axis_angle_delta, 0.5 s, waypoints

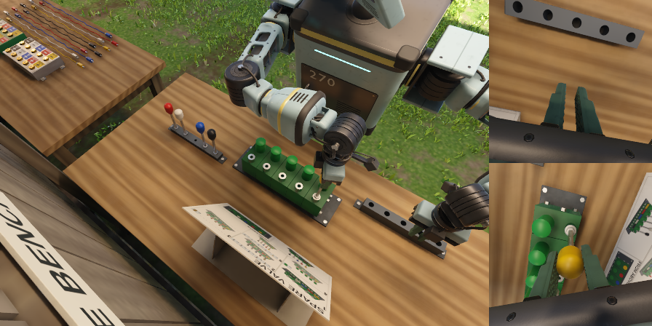R 402 129 230, -1 2 -100, 90 44 0, 30. L 373 408 171, 0 -1 -100, 1 100 -1, 14. Base. Camera 811 170 904, -41 -33 -85, -59 81 -3

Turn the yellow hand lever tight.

right position: 0.1 -0.1 0.0; rotation: 0.00 -0.01 1.00 55.0; gripper: 4.2
left position: 0.0 0.0 0.0
base: 0.0 0.0 0.0
